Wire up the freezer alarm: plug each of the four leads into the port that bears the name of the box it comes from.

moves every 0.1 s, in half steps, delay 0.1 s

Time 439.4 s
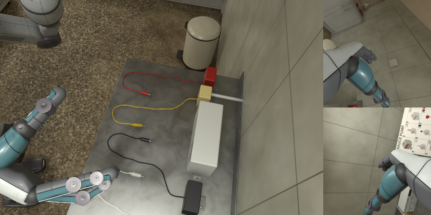C559 R473587288581482555558537427119t521486652i530630654m506630655e387658196 L464607448593482469466482408119t521513652i530370654m506370654e370715478

hold
Ri499500500m500498500
Ri497500500m500476498
Ri494500500m501446482
Ri493500499m502434454
Rm502452449
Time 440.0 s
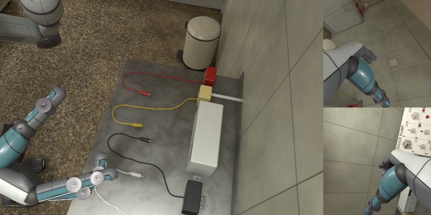C559 R473587288581482555558537427102t521486652i525629653m506588644e387658196 L464607448593482469466482408119t521513652i530370654m506370654e370715478

Rm502479463
Rm501495485
Rm500498492
Ri499499500m500500494
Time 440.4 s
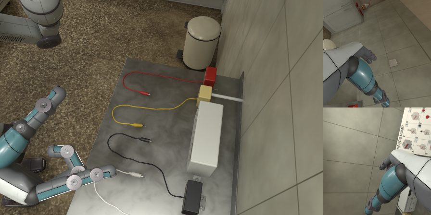C559 R473587288581482555558537427083t521486652i522625654m508555598e387658196 L464607448593482469466482408119t521513652i530370654m506370654e370715478

R503506503499502504500t500503501i499496500m500500496
R509514510497504508500t500507501i500493500
R517526519493506512500t500510501i500493499
R525538526491508518500t500511501i500493499
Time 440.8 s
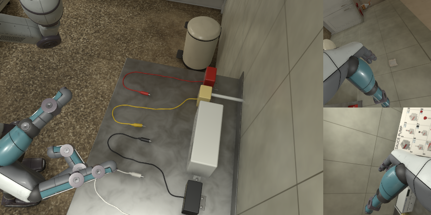C559 R475589289583486554555538425074t522491653i521617656m508554593e390658198 L463607448593482469466482408119t521513652i530370654m506370654e370715478

R531550533489510524500t500510500i500493499
R537558539488514527500t500510500i500492500
R537562544485516529500t500511500i500490496e576470547
R534562547485514531500t500509498i501490490e560440533
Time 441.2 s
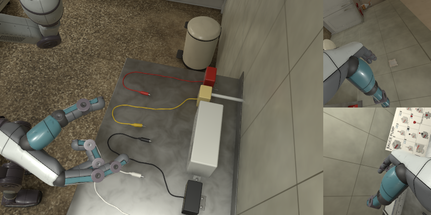C559 R482601296588505547541540418056t522505653i522607654m508554593e404658207 L463607448593482469466482408119t521513652i530370654m506370654e370715477

R522556538487514529500t500510493i502490486e551440529
R511548534488512526500t502510486i503491485e546452532
R507542532490510522500t502510482i502491490e537448526
R505538532491508520500t502507487i502491496e523424513
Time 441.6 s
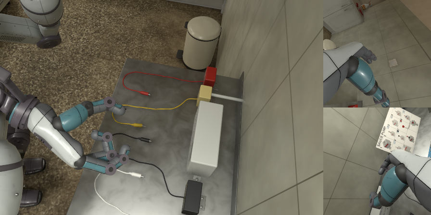C559 R486613304589526537525539411034t523519643i524592638m508554593e416647214 L463607448593482469466482408119t521513652i530370654m506370654e370715477

R500534528491508518500t500507493i501490499e513410505
R495528524492506516500t500509498i501495500e506408502
R495530524494506515500t500510500i500496500e504412506
R495532524494506517500t500507500e507412515
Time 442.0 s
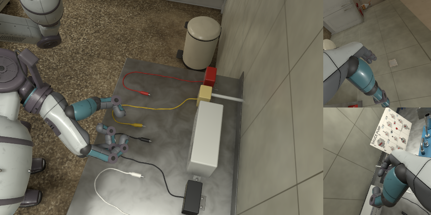C559 R486621310587538529515536408019t524529633i526583635m508554593e419630216 L463607448593482469466482408119t521513652i530370654m506370654e370716478

R492536529492508521500t500502500e512406530
R487540536490510522500t500501500e519402541
R486544539489510524500t500502500e522406551
R483554547488512527500t500500499i500497499m500500499e531410571
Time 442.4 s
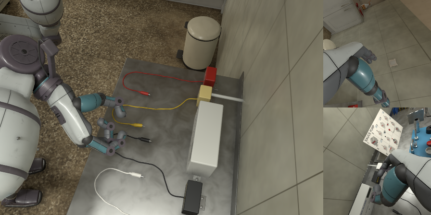C559 R484630316583551521505531405014t524534634i526581636m508554593e422610222 L464607448593482469466482408119t521513652i530370654m506370654e370715478

R479562552486514531500i500500499m501500500e537412590
R479564556486514533500t500501500m501500500e539424597
R479566558486514533500t500501500i500501500m500500501e538434606
R479568558486516533500m499500500e533430614
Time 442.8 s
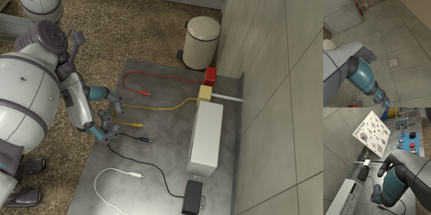C559 R479645326572569507489521403013t524535633i526581635m509554593e429592240 L464608448593482469466482408119t521513652i530370654m506370654e370715477

R482568555486516533500e528436617
R482574555486514531500e533470614
R486584550487512529500e534492606
R496596539491510524500e537522586
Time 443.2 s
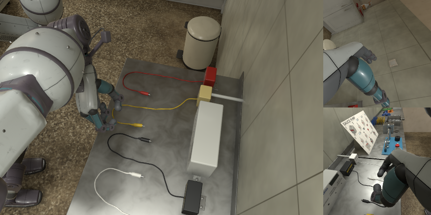C559 R474661338554584491475507404012t524535633i526581635m508554593e436581264 L463607448593482469466482408119t521513652i530370654m506370654e370715477

R506596525494508517500e536542560
R512590509e530550534
R513576499e521544512
R512558496e514532503
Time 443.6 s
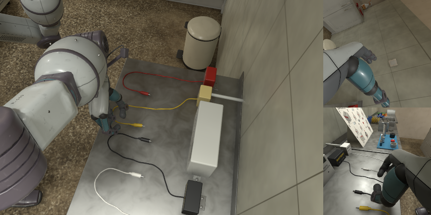C559 R475681342545588485469499405012t524535633i526581635m508554593e443588279 L464608448593482469466482408119t521513652i530370654m506370654e370715478

R507540498
R503518499
R500506500
R500500500
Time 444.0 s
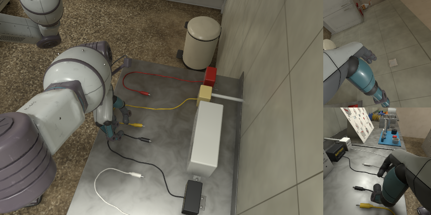C559 R477688341545588485470500405012t524535633i526581635m508554593e446593280 L464607448593482469466482408119t521513652i530370654m506370654e370715477

hold
R504502500
R513510499
R525518496
R536526494499502502500
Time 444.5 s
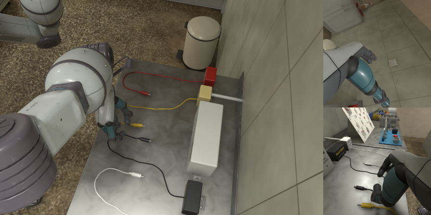C559 R479690341545588486470500405012t524535633i526581635m508554593e446594280 L463607448593482469466482408119t521513652i530370654m506370654e370715478

R543532494
R544534495502502501500
R543536494
R536538494
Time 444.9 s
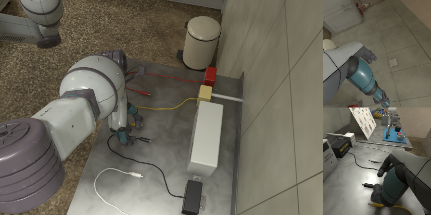C559 R488696340543589485468500405012t524535633i526581635m508554593e448599281 L464608448593482469466482408119t521513652i530370654m506370654e370715478

R527538495
R515532499
R504522501501502498500
R497512501
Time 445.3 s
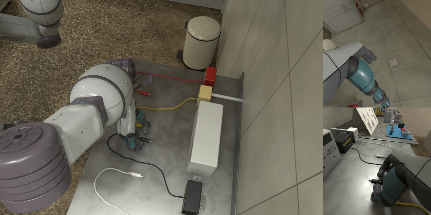C559 R493704339544589485468500405012t524535633i526581635m508554593e449604282 L464608448593482469466482408119t521513652i530370654m506370654e370715478

hold
R500500500
hold
hold
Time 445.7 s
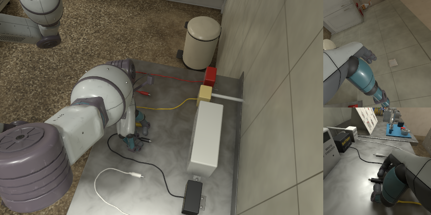C559 R493705339544589485467500406012t524535633i526581635m508554593e450605283 L463607448593482469466482408119t521513652i530370654m506370654e370715478

hold
R500504500
R500508500
R500510500e501498509
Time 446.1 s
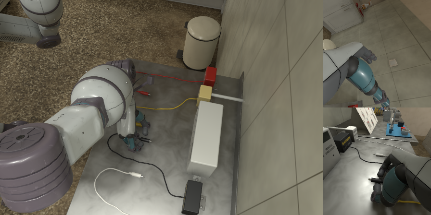C559 R493705339544589485467500406012t524535633i526581635m508554593e450605283 L463607448593482469466482408119t521513652i530370654m506370654e370715478

R500500500e500500500
hold
Rt500500501
hold
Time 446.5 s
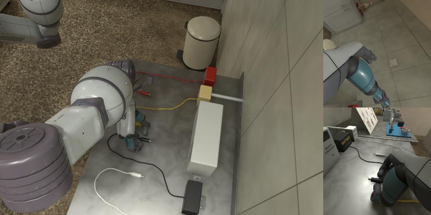C559 R492705339544589485467501406012t524535633i526581635m508554593e450606282 L464608448593482469466482408119t521513652i530370654m506370654e370716477

hold
hold
hold
Rt499503500i500497500
